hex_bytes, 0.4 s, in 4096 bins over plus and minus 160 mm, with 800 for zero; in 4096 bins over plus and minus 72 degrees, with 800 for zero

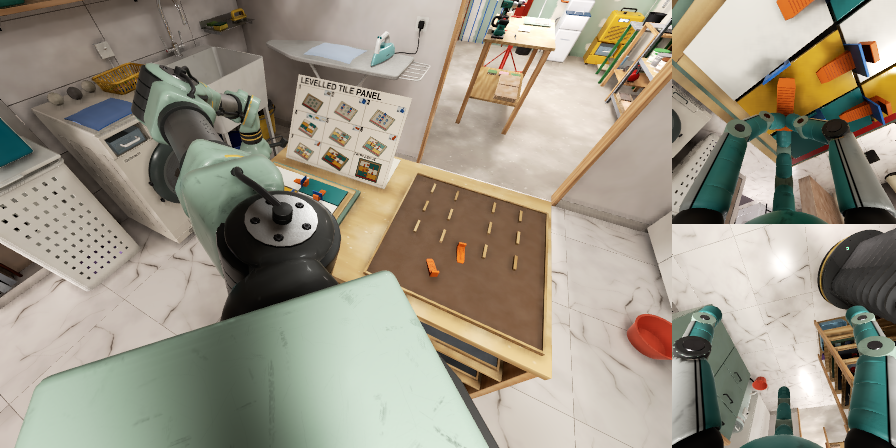R 460 374 -423, 0 100 0, -33 0 95, 142, tips 0 -82 147, 71 41 147, -71 41 147. L -242 568 667, -1 100 -2, 84 0 -55, 3, tips 0 10 145, 7 -1 144, -10 -6 147. Base. Head 71 50. Camera 642, 0 77 64, 100 0 0

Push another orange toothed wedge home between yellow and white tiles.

8007FC8028008008000008008008008008008008008008007EB8E873682774D4FBFFF8007F27FC7D47F47F482C8247CD800800800800800
